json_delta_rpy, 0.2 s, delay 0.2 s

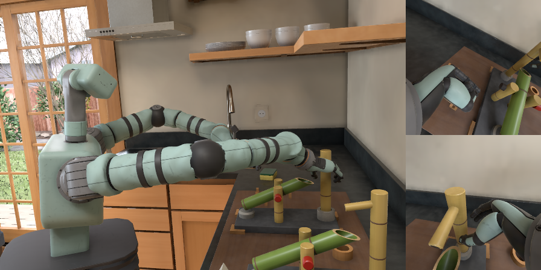R 755 -233 184, 44 53 -73, 77 -64 -1, 46, tips 13 10 105, 18 68 105, 3 69 105. L 642 18 162, -5 -85 -53, -92 -17 36, 0, tips 18 -37 67, 15 -40 104, 5 -37 63. Base. Camera 103 -1139 538, 28 94 -18, 95 -29 -6

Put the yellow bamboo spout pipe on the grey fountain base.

{"right": {"position": {"x": -12.3, "y": -14.5, "z": 6.5}, "grip": 0.58}, "left": {"position": {"x": -0.9, "y": 18.6, "z": 6.8}}}
